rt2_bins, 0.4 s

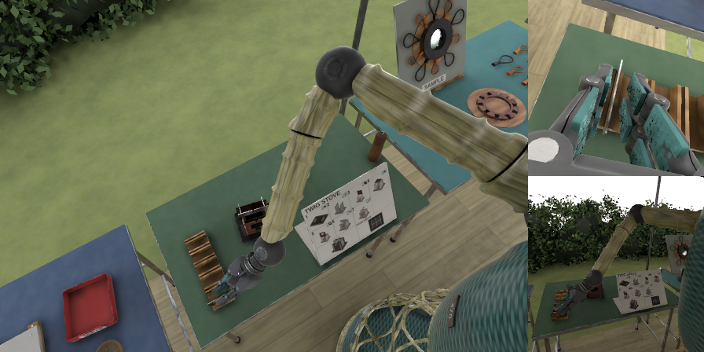R 699 133 57, 42 60 -68, 81 -58 0, 20. Base. Camera 438 225 1042, 29 -44 -85, -89 -44 -7

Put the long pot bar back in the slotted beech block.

0 130 109 167 128 128 125 139 128 128 128
